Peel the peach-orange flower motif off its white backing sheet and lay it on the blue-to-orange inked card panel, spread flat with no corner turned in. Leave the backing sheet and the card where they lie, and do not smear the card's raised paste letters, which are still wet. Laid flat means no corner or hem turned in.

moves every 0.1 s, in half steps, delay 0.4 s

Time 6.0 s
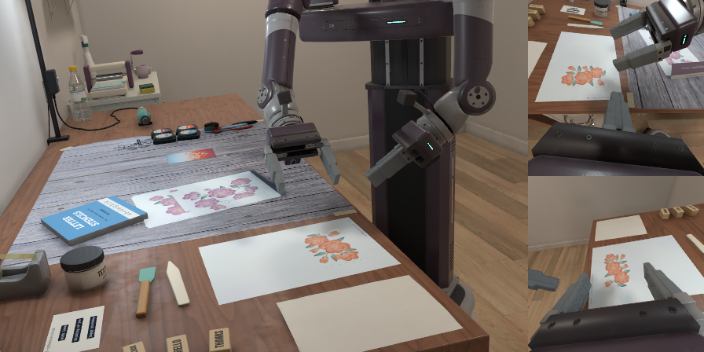C519 R511587482521553418404497473094e511504573 L538590488419559495494500600000e592491513

R500496506 L500496503
hold
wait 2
R502508496 L493508498
R502518490 L484520493
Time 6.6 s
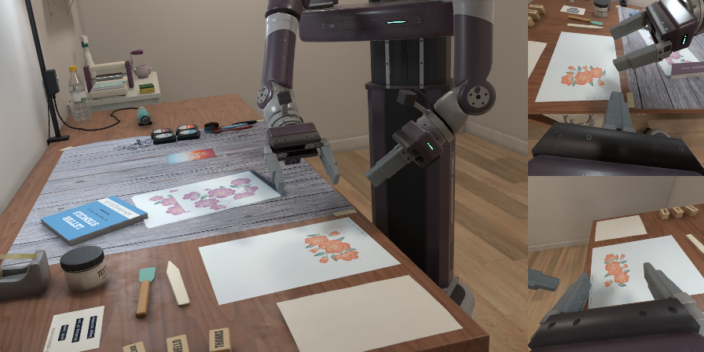C519 R511587482521553418404497473094e511503573 L538590488419559495494500600000e592491513

R501526486 L477532488
R503530485 L473540486
R504532483 L471542485
R504530483 L474538485
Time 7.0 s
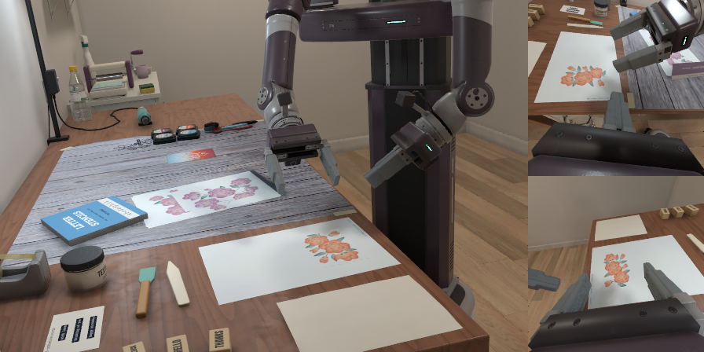C519 R512589480521553418404497473094e511506572 L536593487419559495494500600000e591494513

R504524486498498501500 L481536490
R504518492 L489532496
Re497506487 L497526500
R498500501 L501522502
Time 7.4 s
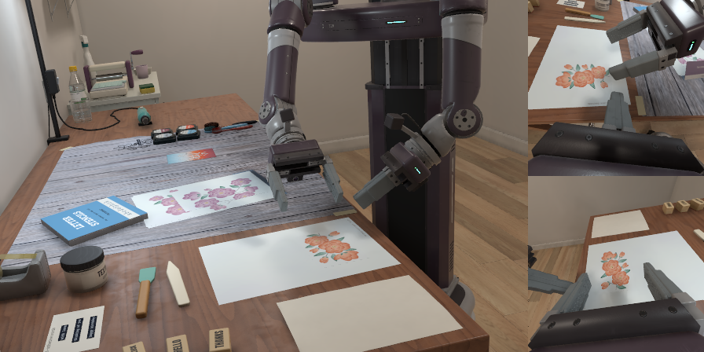C519 R512596476521553418404497473094e512515570 L530601483419559495494500600000e587505513

L501520502
L501526504
hold
hold
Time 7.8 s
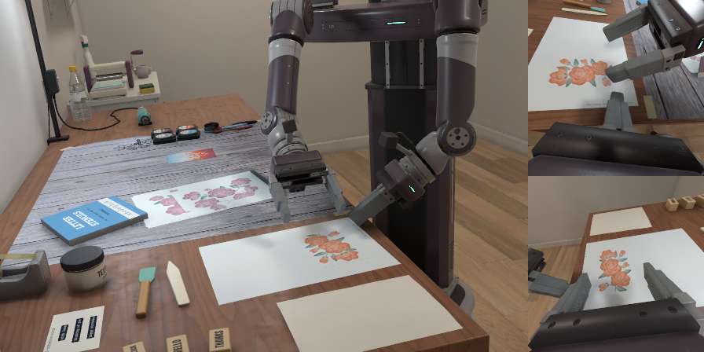C519 R513598475522553418404496472094e512517568 L529607482418558495494500600000e586511513

hold
hold
hold
R498502494
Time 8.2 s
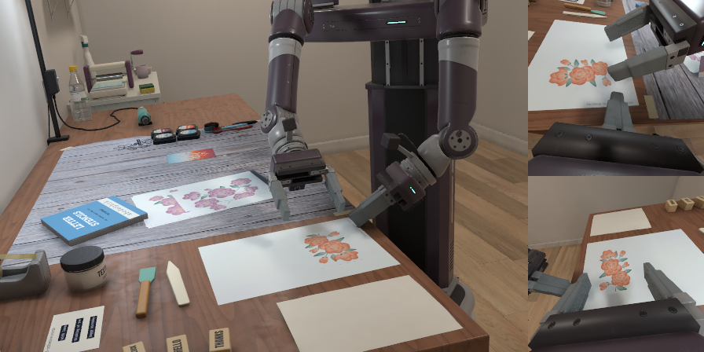C519 R513598476522552418404496472094e511517568 L529607482418556495494501600000e587513514

R498504491
hold
hold
hold
R502510499
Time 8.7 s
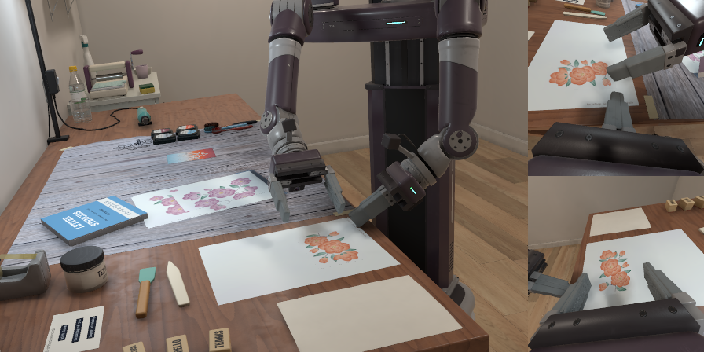C519 R512599475522552418404496472094e511518567 L529607482417556495494501600000e587513514

R504520499
R506526500
R506524500
R506522500
R504520499
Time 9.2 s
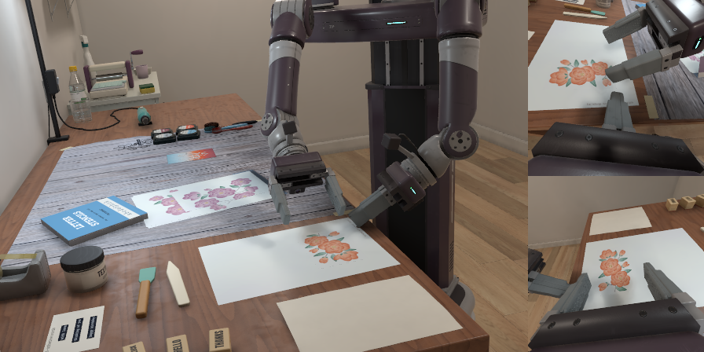C519 R513601475522553418404496472094e512520567 L529607482417556495494501600000e587513514

R503518497
R500514497
R499508498e499500493 Le497512505
hold
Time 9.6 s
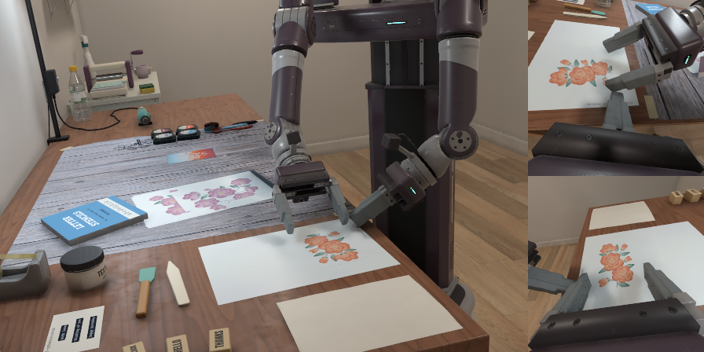C519 R514606475522552418404496472094e512525568 L529607482417556495494501600000e587513514

hold
hold
R495506497
R490506495
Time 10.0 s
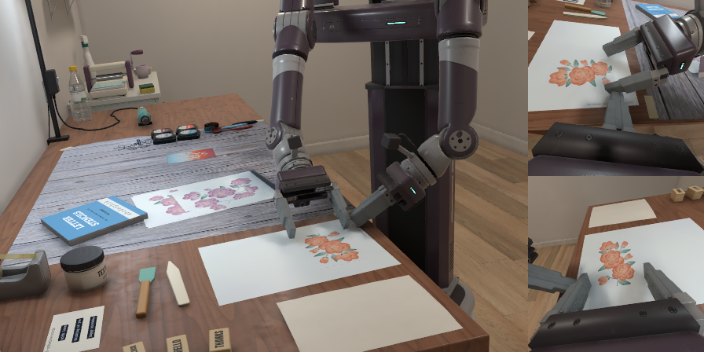C519 R515607475522552417404497472094e512526567 L529607482417556495494501600000e587513514

R488506495
R486506496
R483506496
R482506494
R482506494
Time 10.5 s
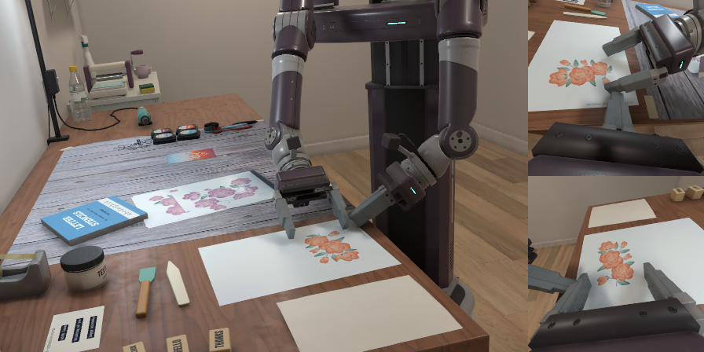C519 R514607475523552418404497472094e512526567 L529607482417556495494501600000e587513514

R486506496 L501526504
hold
hold
R495506497
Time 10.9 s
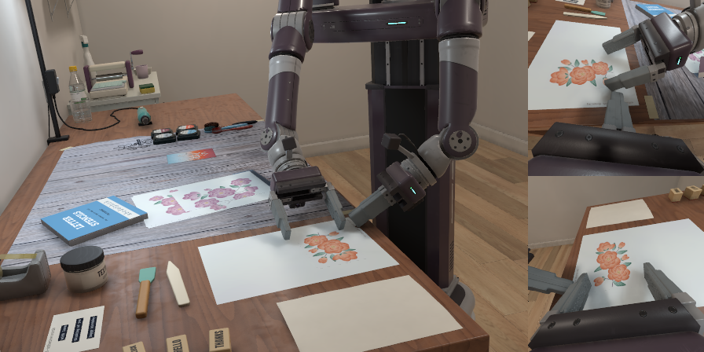C519 R512607474523552418404497472094e510526567 L529607482417556495494501600000e587513514

hold
hold
R493506498
R489506496
R488506495
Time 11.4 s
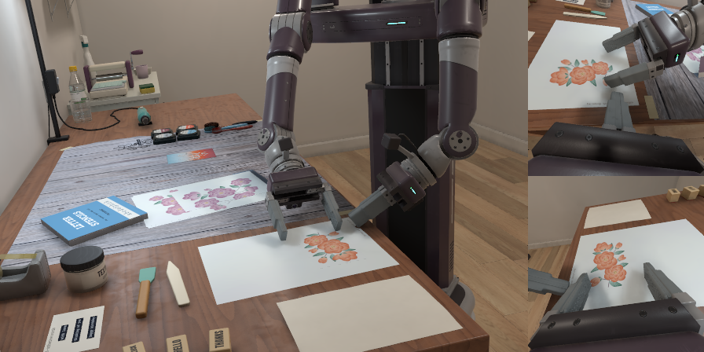C519 R510607474523552418404497472094e510527567 L529607482417556495494501600000e587513514

R486506496501502502500
hold
hold
hold
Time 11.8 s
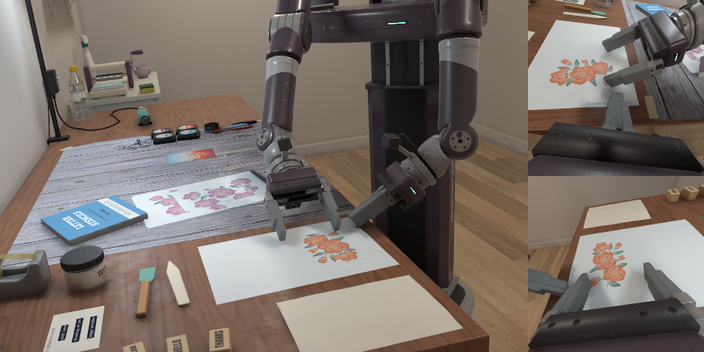C519 R510607474523552418404497472094e509527566 L529607482417556495494501600000e587514514

R492506496
R488506495
R486506496
R489506496
R492506496
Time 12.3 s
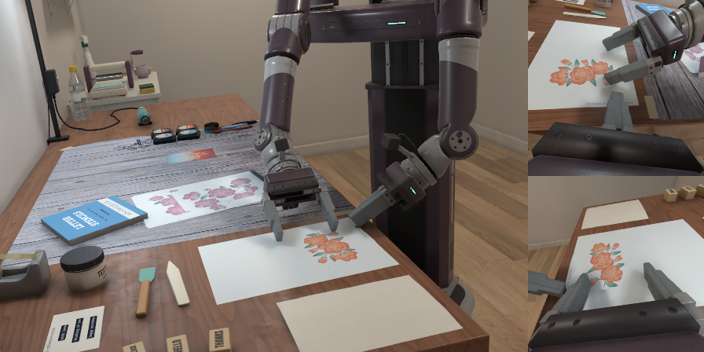C519 R509607474522552418404498472094e509527566 L529607482417556495494501600000e587513514

hold
hold
R496494498503502503500
R500486500505502503500
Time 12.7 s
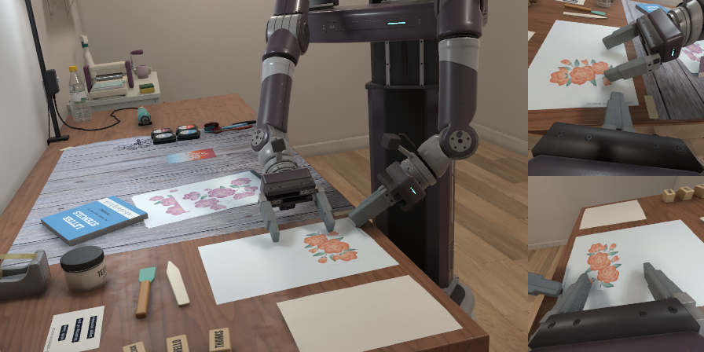C519 R507607473522552418404497472094e508527566 L529607482417556495494501600000e587513514

R515486503511502504500
R526494506518502506500
R532500507521502506500
R531506508521500506500
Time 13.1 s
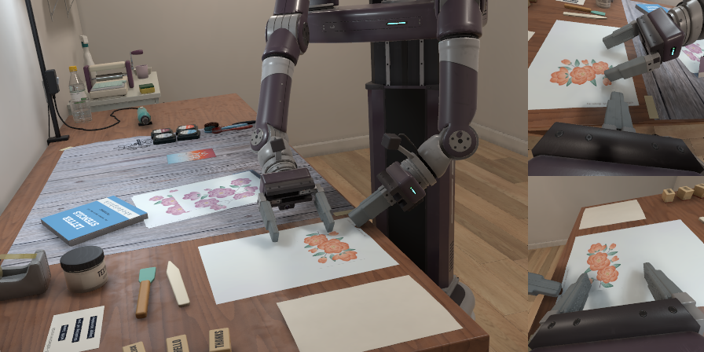C519 R507606473521553418404497473094e508524566 L529607482417556495494501600000e587513514

R520512504
R506516500506500500500
R499516498
R495514497
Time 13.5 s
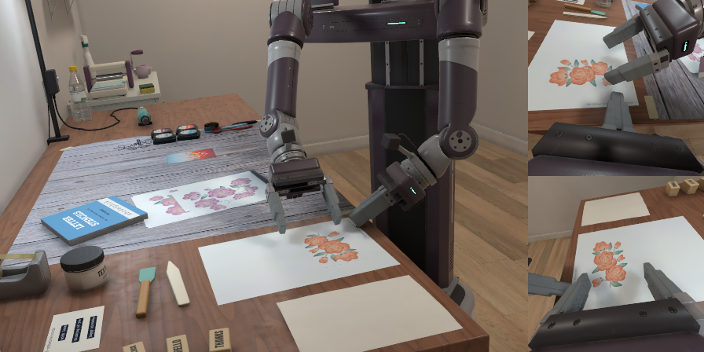C519 R513604475518564425404497474094e512515562 L529607482417556495494501600000e587513514

R489510496
R482508494
R479508494
R476506494
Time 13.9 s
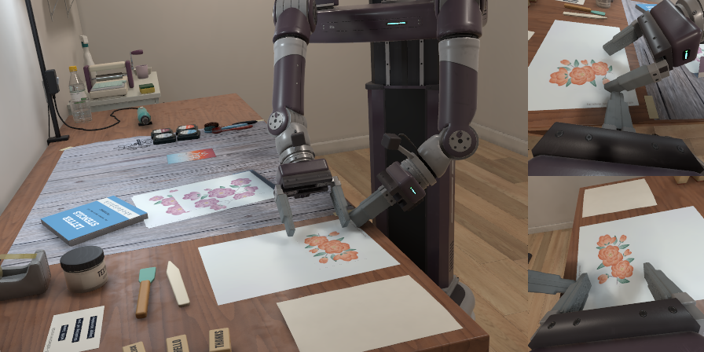C519 R514607476518567428404497474094e513517562 L529607482417556495494501600000e587513514

hold
R492508496
hold
hold
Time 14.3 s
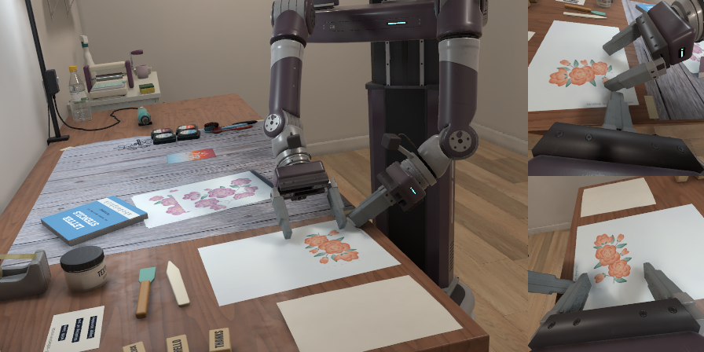C519 R512607475519566428404498473094e511518561 L529607482417556495494501600000e587514514

R495502497498498507500
R497496497496496511500
R499492496495496512500
R502490496493494514500
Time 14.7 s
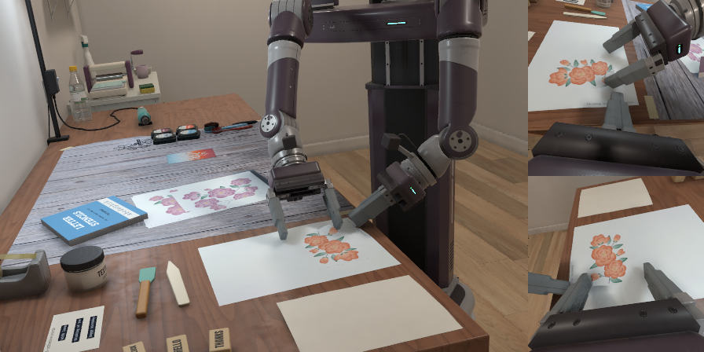C519 R511607475519566428404498473094e510518561 L529607482417556495494501600000e587514514

R505488496492492515500
R505488496490492516500
R503490497491492518500e509500513
R502488496491490518500e506496508
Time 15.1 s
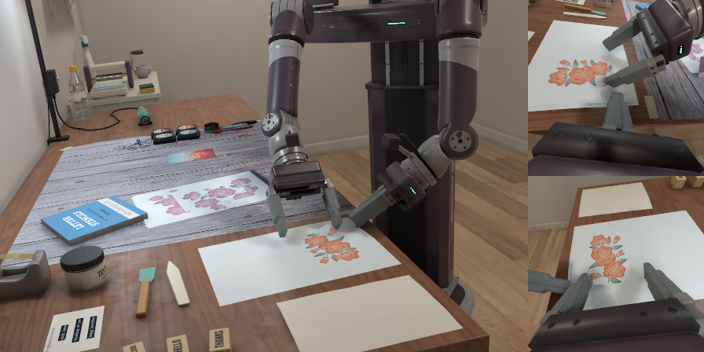C519 R510606475516565426405491471094e512517563 L529607482417556495494501600000e587513514

R503490497490490516500e507496505
R505490496490490516500e505496503
R505492496491490518500e507494502 Le494512502
R505490496493490519500
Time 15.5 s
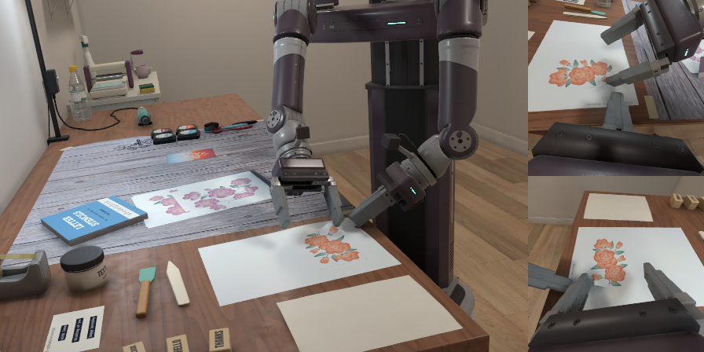C519 R512603474513562423409476466094e514517566 L529607482417556495494501600000e587513514

R506492498493492516500e508496506
R506492498493492516500
R505492496491490518500e506494500
R505490496491490518500
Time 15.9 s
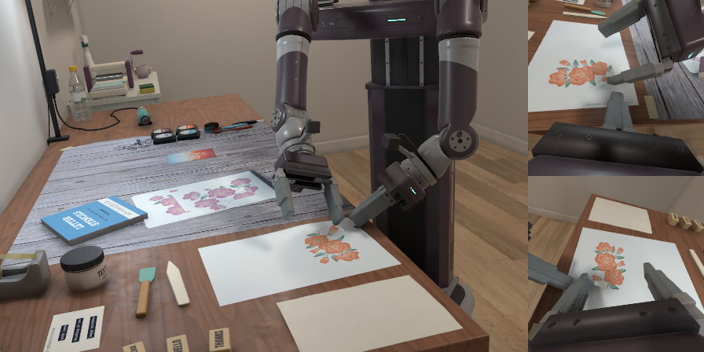C519 R513600474511558419416462461094e515516566 L529607482417556495494501600000e587513514

R503492497493492516500
R503494497496492514500
R502498496496496508500e503496497
R500500497
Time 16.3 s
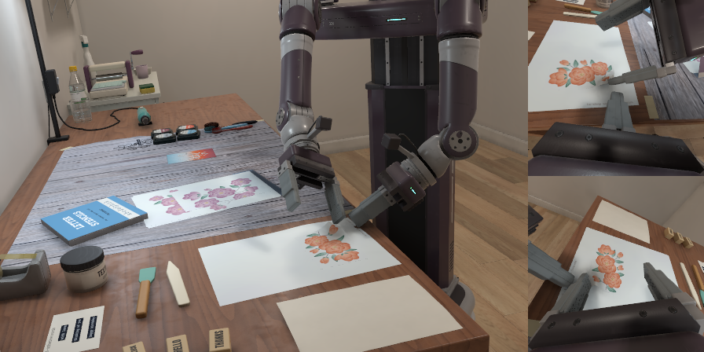C519 R514598474510554416425448458094e516515567 L529607482417556495494501600000e587513514

R500502497500500500500
hold
R499504498502500499500
R497506500505504490500
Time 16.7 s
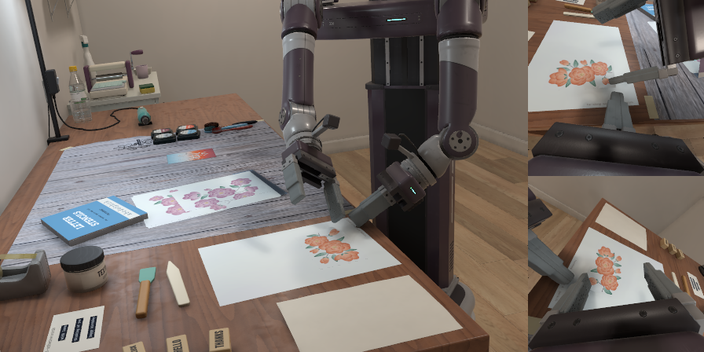C519 R515597474508552415432441457094e517515567 L529607482417556495494501600000e587513514

R497510500510508484500
R496512498512512477500
R497514500514514473500
R497514500515516471500
